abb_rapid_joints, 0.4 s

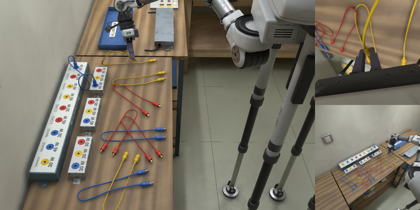R joints 72 109 -116 79 -42 81 160, 686 -268 929, -16 40 -90, 19 -88 -43, 14. Torso joints 662. Base. Camera 516 976 1804, 3 -73 -69, -100 -4 -1
MoveAbsJ [71.6,108.6,-115.9,79.3,-41.8,81.0,159.6], vmax, fine, tool0;
g_MoveTo 13.5;
Set_torso [661.9];
Set_base [0.0,0.0,0.0];

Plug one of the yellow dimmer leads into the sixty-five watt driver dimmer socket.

MoveAbsJ [78.9,107.4,-109.5,92.6,-46.3,50.4,160.8], vmax, fine, tool0;
g_MoveTo 0.0;
